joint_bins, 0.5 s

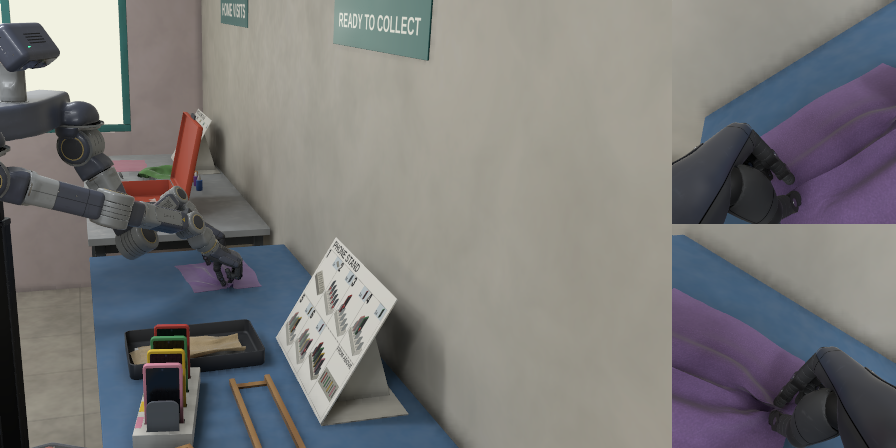R joints -46 69 -96 20 60 -35 58, 456 352 17, -6 17 -98, 86 51 3, 0, tips 15 33 124, 17 52 125, 6 44 74, -10 40 66, -22 39 60. L joints 5 32 85 93 6 -84 -58, 350 518 16, 10 -13 -99, -86 -51 -2, 4, tips 15 -28 124, 17 -51 125, 6 -44 74, -10 -40 66, -21 -39 60. Torso joints 606. Base. Camera 1176 -1644 820, -19 94 -28, 98 21 4

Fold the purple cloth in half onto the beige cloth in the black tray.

129 129 128 129 128 127 128 0 129 140 125 129 119 124 128 129 126 128 128 126 129 128 126 129 128 127 128 128 127 128 0 128 123 128 128 129 128 128 128 128 128 128 128 128 128 128 128 128 128 128
